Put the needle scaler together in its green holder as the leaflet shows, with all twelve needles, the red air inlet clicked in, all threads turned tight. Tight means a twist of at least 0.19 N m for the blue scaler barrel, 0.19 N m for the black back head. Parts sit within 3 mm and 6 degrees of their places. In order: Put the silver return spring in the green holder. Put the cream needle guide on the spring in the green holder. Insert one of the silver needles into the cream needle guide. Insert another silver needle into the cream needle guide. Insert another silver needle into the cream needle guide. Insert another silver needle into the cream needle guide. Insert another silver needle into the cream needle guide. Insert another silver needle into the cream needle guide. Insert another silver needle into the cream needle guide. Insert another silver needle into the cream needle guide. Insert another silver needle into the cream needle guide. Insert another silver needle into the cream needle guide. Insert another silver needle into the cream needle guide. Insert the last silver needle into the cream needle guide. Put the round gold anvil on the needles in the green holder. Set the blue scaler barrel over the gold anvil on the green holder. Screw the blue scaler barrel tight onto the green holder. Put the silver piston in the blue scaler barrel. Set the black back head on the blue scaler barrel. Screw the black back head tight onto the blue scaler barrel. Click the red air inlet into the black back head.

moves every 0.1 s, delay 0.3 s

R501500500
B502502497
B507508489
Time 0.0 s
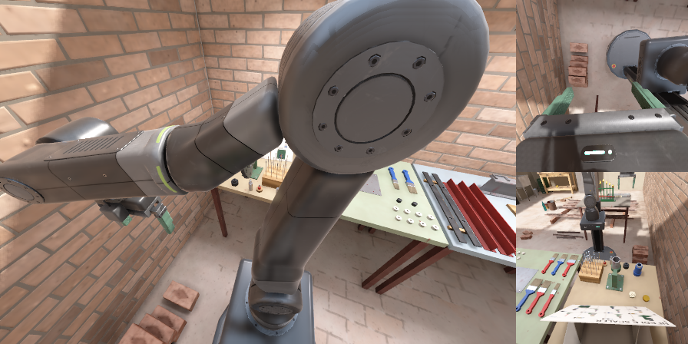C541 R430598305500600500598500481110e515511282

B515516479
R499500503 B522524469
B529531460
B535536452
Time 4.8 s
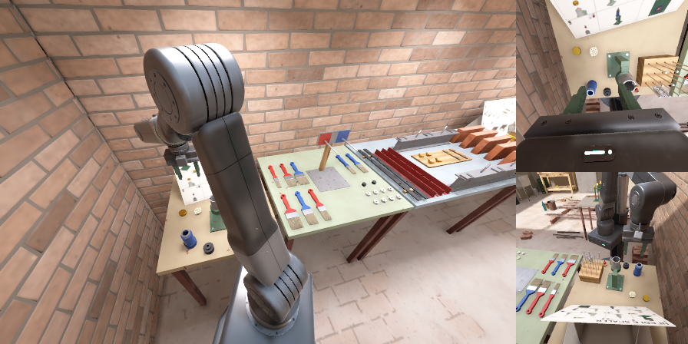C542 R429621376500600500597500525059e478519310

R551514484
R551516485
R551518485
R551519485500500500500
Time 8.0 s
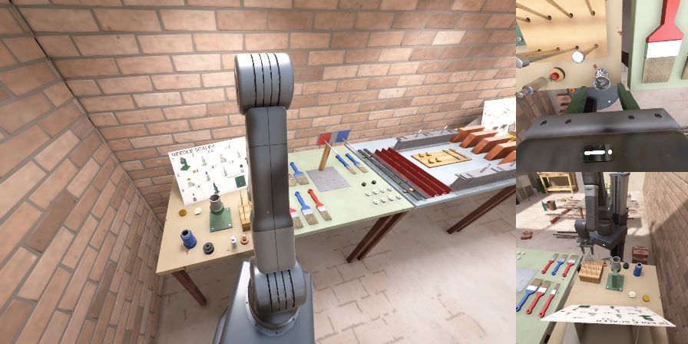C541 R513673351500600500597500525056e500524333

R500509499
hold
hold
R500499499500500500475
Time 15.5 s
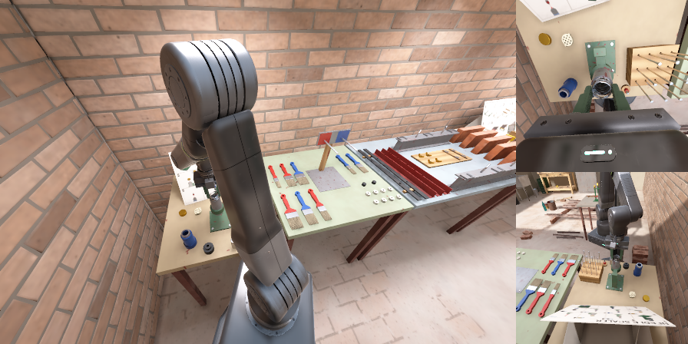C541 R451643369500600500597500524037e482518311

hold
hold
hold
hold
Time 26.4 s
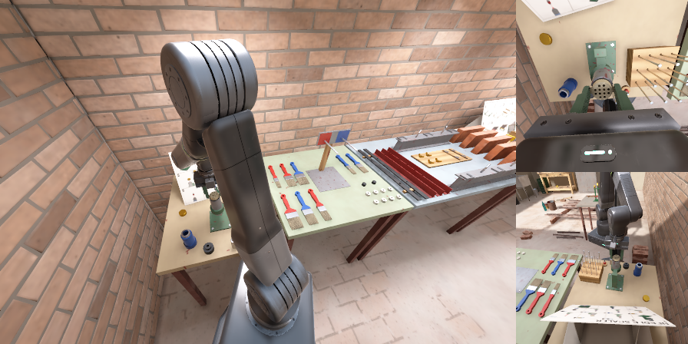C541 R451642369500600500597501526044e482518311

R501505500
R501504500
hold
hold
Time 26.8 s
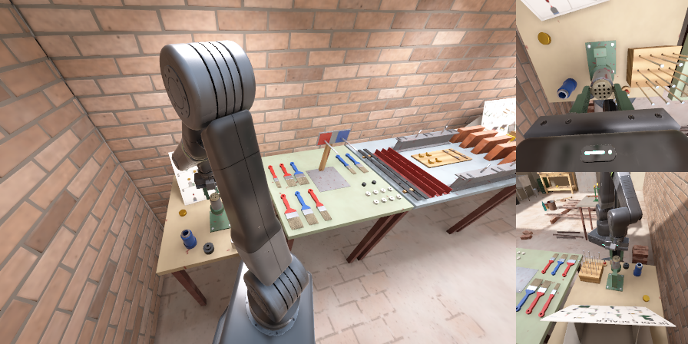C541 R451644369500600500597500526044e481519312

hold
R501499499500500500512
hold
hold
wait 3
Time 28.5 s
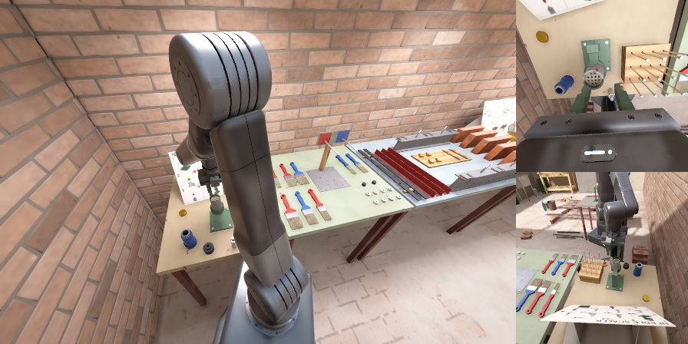C541 R458638368499600500597500526035e488516307

R532509492
R520506495
R510503498
R505501499
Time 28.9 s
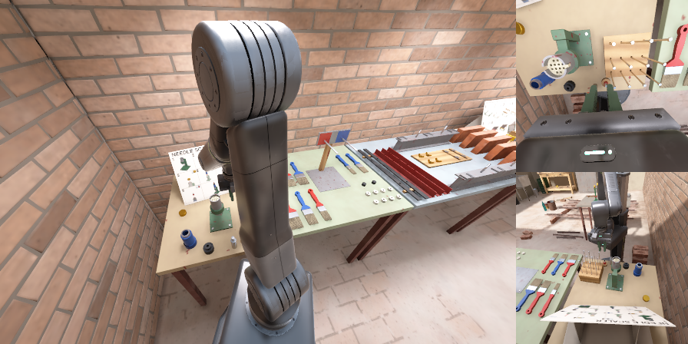C541 R477642363500600502597500525018e495514304

hold
hold
R500500500
hold
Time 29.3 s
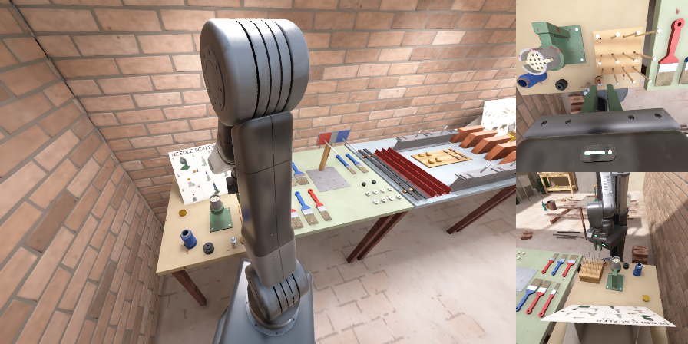C541 R483643362500600502597500525018e497514304

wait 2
R500507500
R500515500500500499500
R500516500
R500513500
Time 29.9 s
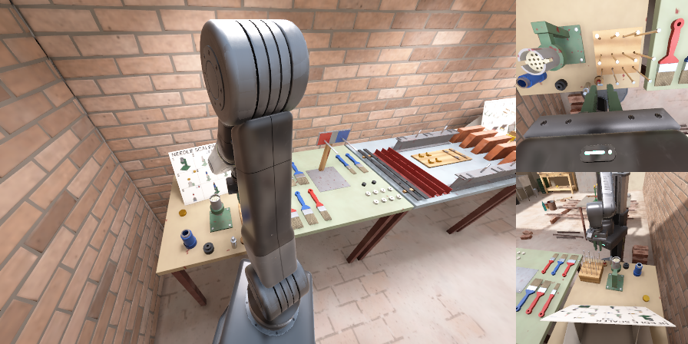C541 R483644362500600502597499525018e497514304

R501507499
R501502499
hold
R500500500501500500482
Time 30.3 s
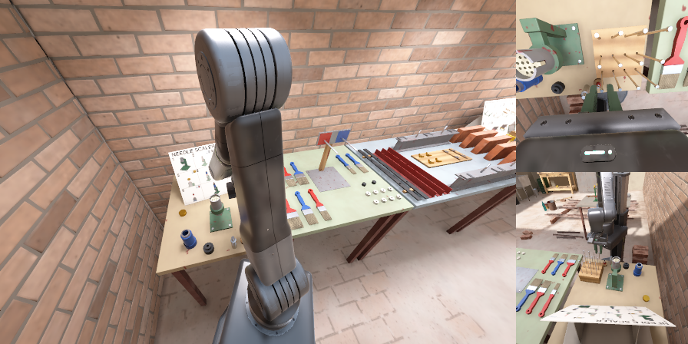C541 R483650362501600501597498525018e493515309

hold
R501499499
R501499499
hold
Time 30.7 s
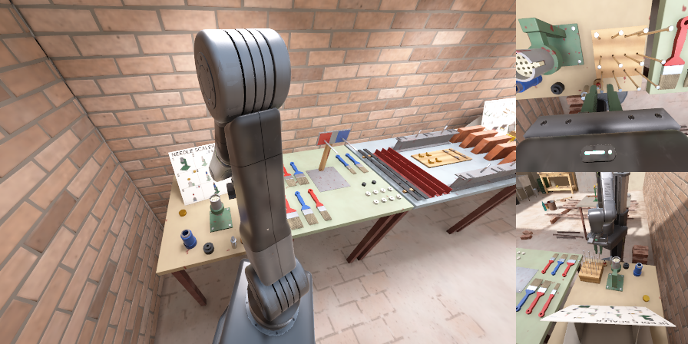C541 R483651362501600502597498525018e493516310

hold
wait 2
R501486500
R501471500
R501459499
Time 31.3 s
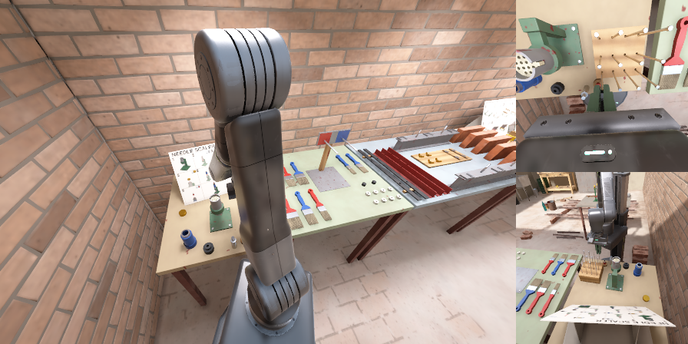C541 R483650362501600502597498525005e493516310

R500452500
R495450501
R488451503499500500500
R480454506
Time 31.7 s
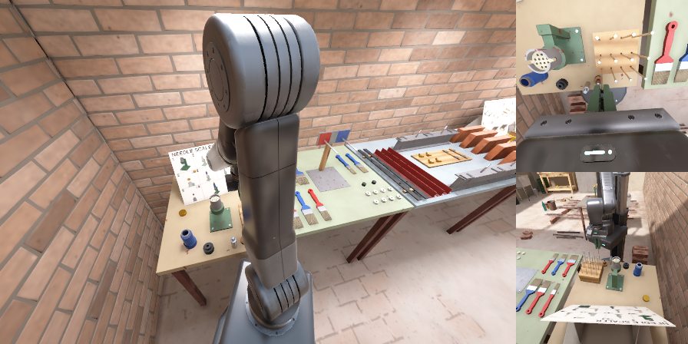C541 R483637362501600503597498525005e498513300

R474458508
R469462509499500501500
R465465510
R462469511
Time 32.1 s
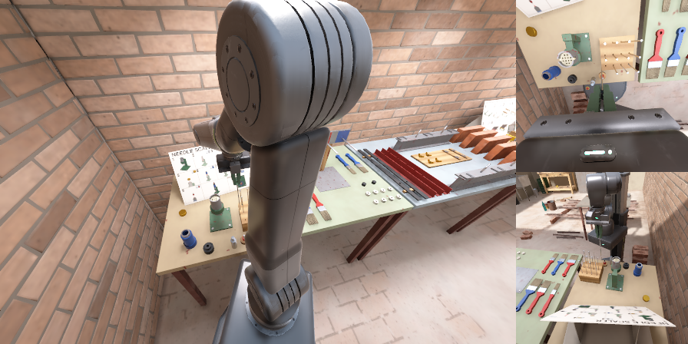C541 R476616364501600502597498525005e505511289

R460475511
R464486510
R472496508
R484505505
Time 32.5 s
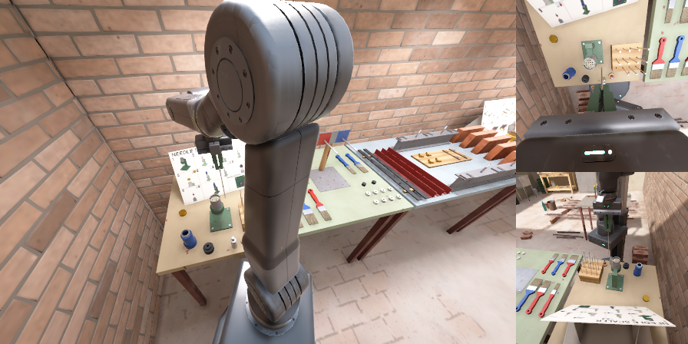C541 R461601368501600501597499525005e502511291

R493510502
R499508500
R500503500
hold
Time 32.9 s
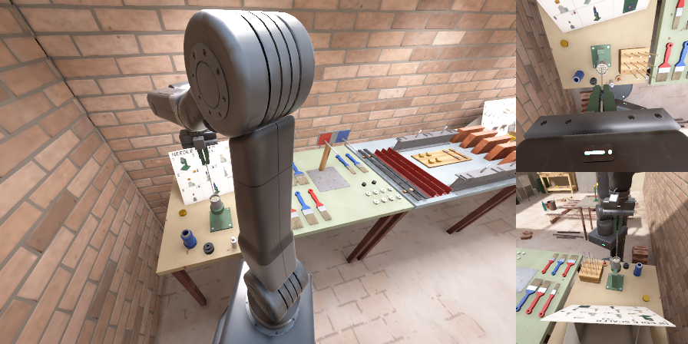C541 R450600371501600501597499525005e496512296

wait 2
R501501499
R501503499
R501505499
R501505499
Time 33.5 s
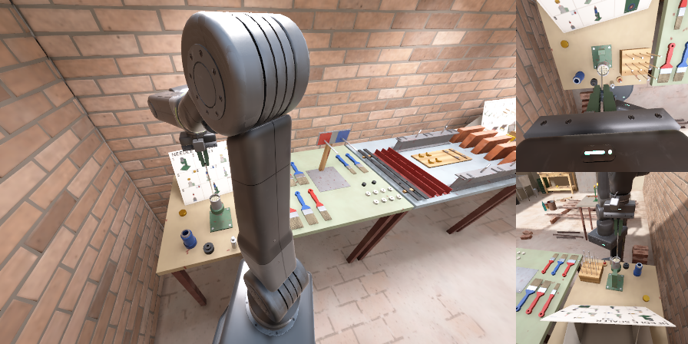C541 R449602372500600501597499525005e495513297

R501505499
R501505499
R501505500
R501505500
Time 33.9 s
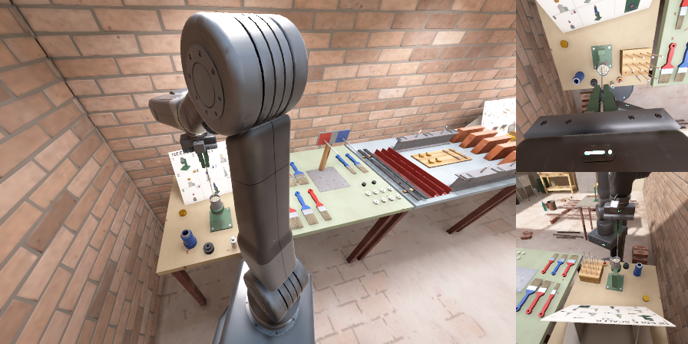C541 R449604372500600501597499525005e495513297

hold
hold
R501500499
hold
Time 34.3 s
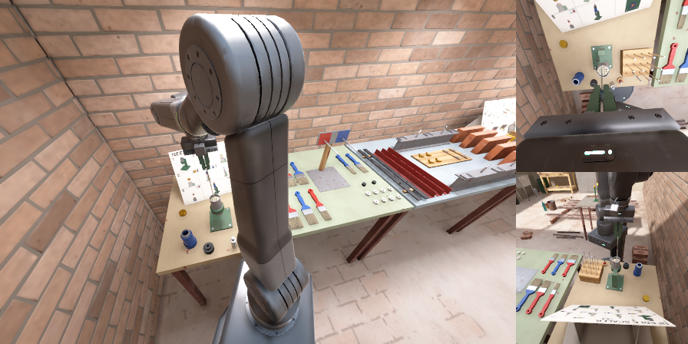C541 R449606372500600501597499525005e494513298

R501501499
R501509500
R501521500
R501533500
R501541500
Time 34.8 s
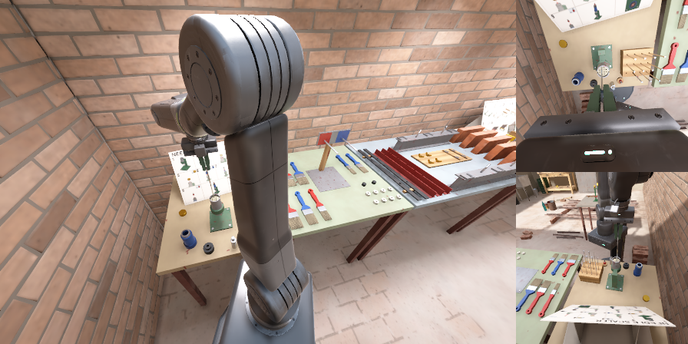C541 R449607371500600501597500525005e494513298

R501544500
R501545500
R501543499
R501539499
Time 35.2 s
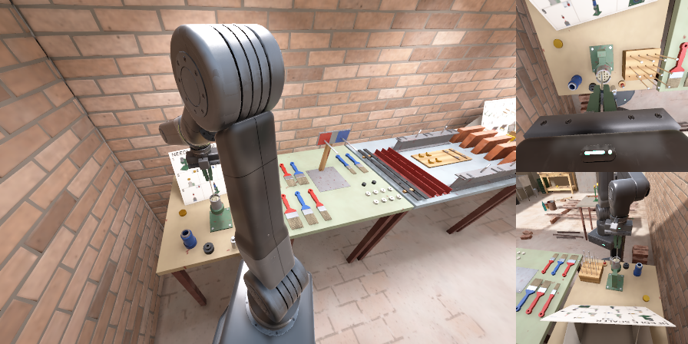C541 R450623372500600501597499525005e490514303

R501530499
R501520500500500500513
R501509499
R501502499
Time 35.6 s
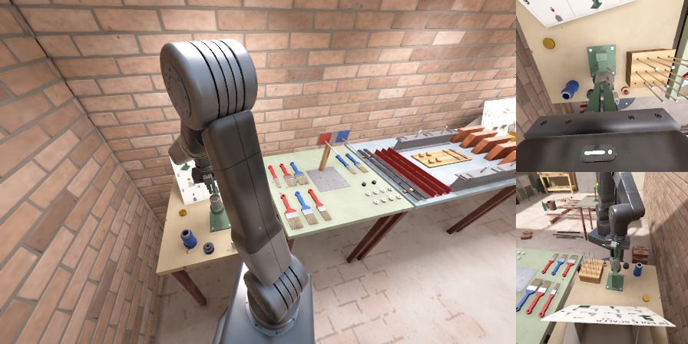C542 R450641372500600501597499525005e482518311

hold
hold
hold
hold
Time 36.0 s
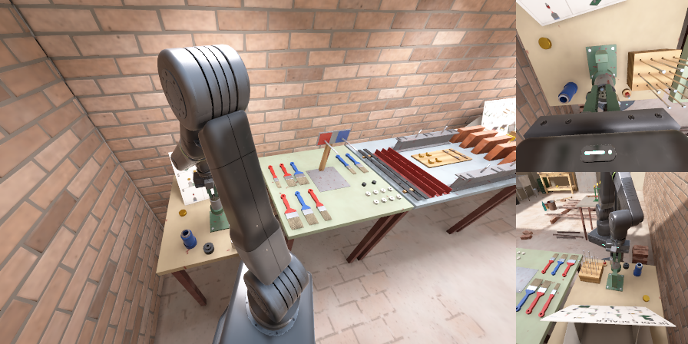C541 R450645372501600501597499525018e479520314

hold
R503490499
R508481499
R519479496
R531482494
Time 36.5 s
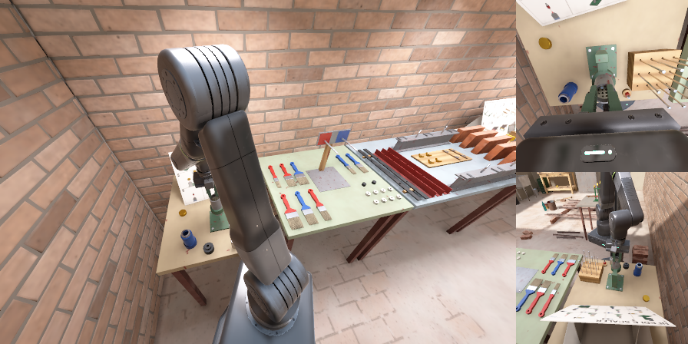C542 R450645371501600501597499525018e479520314

R540488492
R545495491
R547501491501500499500
R547505491
